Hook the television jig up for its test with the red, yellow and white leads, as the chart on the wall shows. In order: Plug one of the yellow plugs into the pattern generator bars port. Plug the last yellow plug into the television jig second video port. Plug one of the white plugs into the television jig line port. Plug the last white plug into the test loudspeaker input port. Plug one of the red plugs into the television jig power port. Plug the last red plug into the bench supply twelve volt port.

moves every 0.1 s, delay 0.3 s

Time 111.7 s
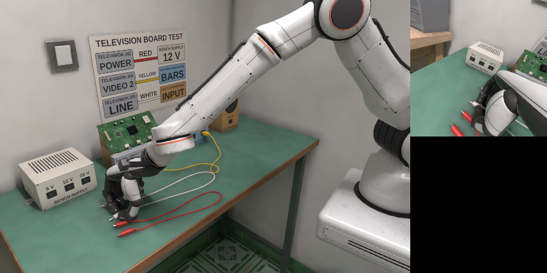C525 R445625398483597481425500567000t524552654i526578657m509561598r486557588l470557579e564500398

R501491500m500501497r500501497l500501497
R501488500
R501484500
R501483500m500502499r500502499
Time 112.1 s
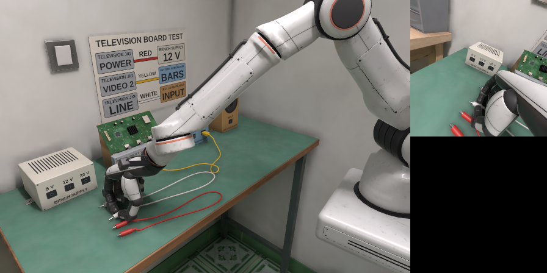C525 R445624398483597481425500567000t524552654i526578657m509561593r486558584l470558576e565500398

R501488500
hold
hold
hold
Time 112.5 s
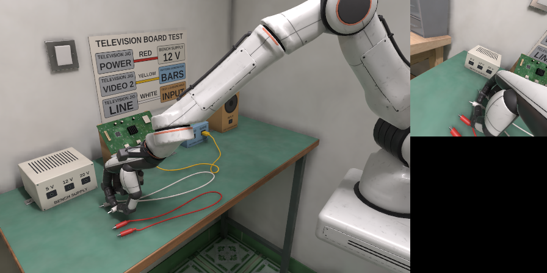C525 R445618398482597481425500567000t524552654i526578657m509563591r486559581l469559573e568497398

hold
R505493508500505500500
R508487517500510500500
R509487524500514500500
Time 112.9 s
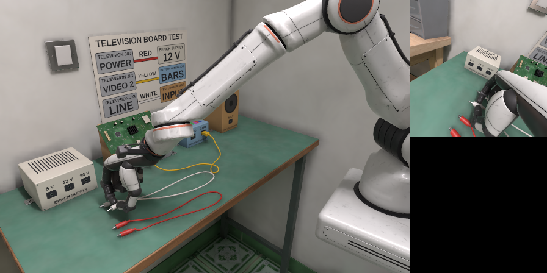C525 R444617397483597481425500567000t524552654i526578657m509564590r486560581l469559573e568497398

R510492527500516500500
R511496529500517500500
R513497529500518500500
R514497527500519500500
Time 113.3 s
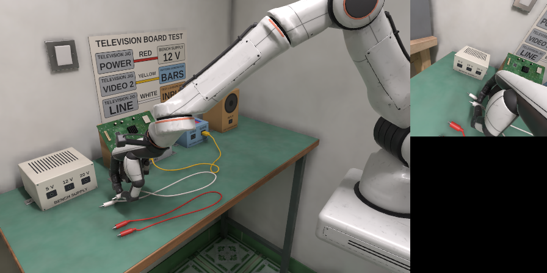C525 R447614404480596483435500576000t524552654i526578657m509564590r486560581l469559573e570495398

R516497526501519500500
R517498525501518500500
R519499523501518500500
R520499522501519500500
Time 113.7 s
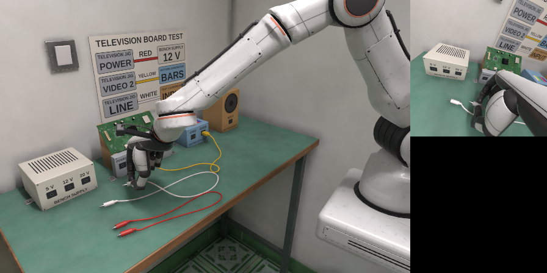C525 R452612418475596489460501592000t524552654i526578657m509564590r486560581l469559573e571494400

R520499521500519500500
R520499520500518500500
R521500520500518499500
R521500520501519499500
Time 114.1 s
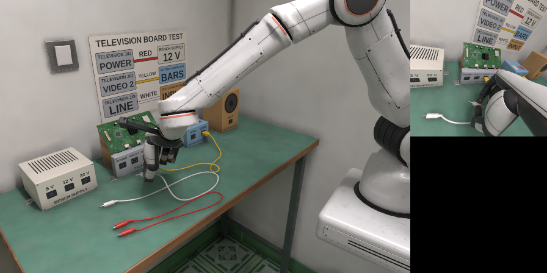C525 R459612428472596496487500599000t524552654i526578657m509564590r486560581l469559573e572494400

R520500521501519499500
R519501522500518500500
R517501524500518500500
R515502525501518500500
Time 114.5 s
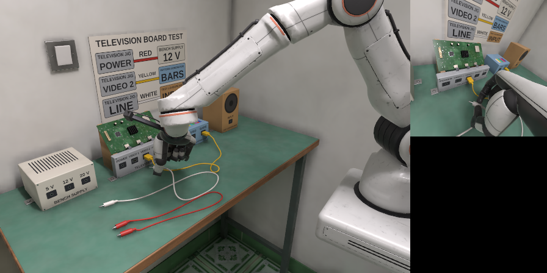C525 R468612437472596504514500599000t524552654i526578657m509564590r486560581l469559573e572494401

R514503526501518499500
R512504528500518499500
R509504530500518500500
R507504530500518500500
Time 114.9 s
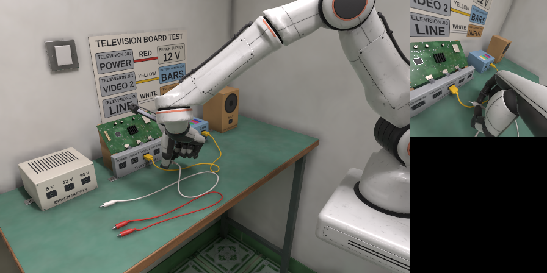C525 R475613448474596511540500592000t524552654i526578657m509564590r486560581l469559573e569496404

R506504529501516500500
R502503526501512500500
R498503520500508500500
R498501511
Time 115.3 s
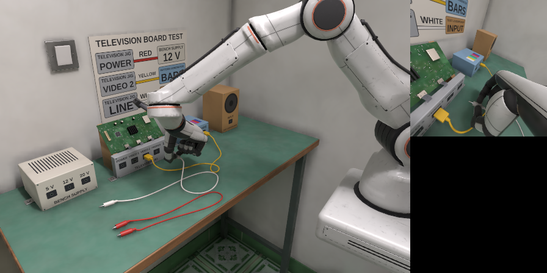C525 R478615461478596517563501577000t524552654i526578657m509564590r486560581l469559573e564501409

hold
hold
R501499500501500500500
hold
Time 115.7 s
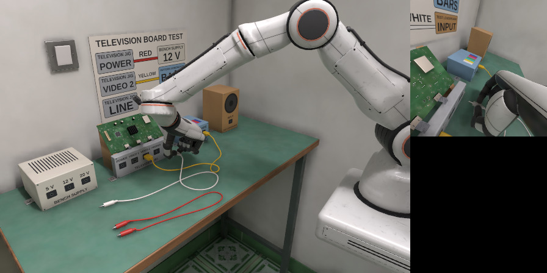C525 R477617469480596519571501571000t524552654i526578657m509564590r486560581l469559573e559506413

hold
hold
R498498504t501507497i501493497m500499501l501500501
R495497508499501500500t501511495i502489494
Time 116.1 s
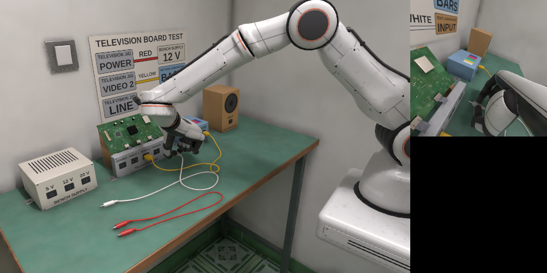C525 R477617469480596520571500571000t524552654i526578657m509564590r486560581l469559573e559506413

R494498509t501512495i502489494m500500499l500500499
R494499508i502489494r499501499
R495499507t502512495
R495498507r499501499
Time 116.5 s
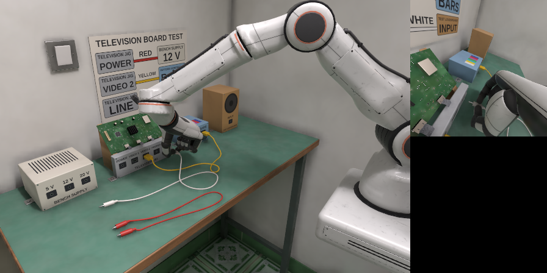C525 R475616471481596520572500570000t524552654i527577656m509563591r486560581l469559574e558508414

R496498506m500500499
R497499504
R499500502
hold
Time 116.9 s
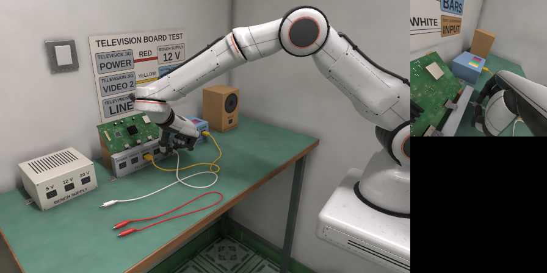C525 R473616474481596520572500570000t524553654i527578656m509564590r485561580l469559572e556510416

hold
R499498502t503515493i503485492
R497498503t503516492i503484491
R496498504t503517492
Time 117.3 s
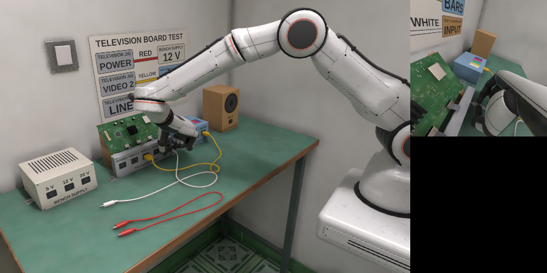C525 R472616474481596520572500570000t524553654i527578656m509564589r485561580l469559572e555511416

R495497505500500500500
R496499505
R495499506
R495499506
